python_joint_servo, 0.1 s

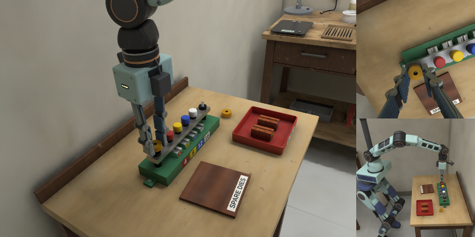R joints 14 55 44 77 -40 64 -156, 610 122 98, -1 0 -100, 21 -98 0, 27. Torso joints 353. Base. Camera 200 350 465, 67 -48 -56, -62 -78 -7
arm.servo_j([0.237, 0.965, 0.772, 1.350, -0.696, 1.111, -2.727])
arm.gripper.move(0.027)
torso.move(0.353)
base.move(0.000, 0.000, 0.000)

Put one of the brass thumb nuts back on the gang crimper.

arm.servo_j([0.196, 0.931, 0.691, 1.356, -0.629, 1.073, -2.254])
arm.gripper.move(0.000)
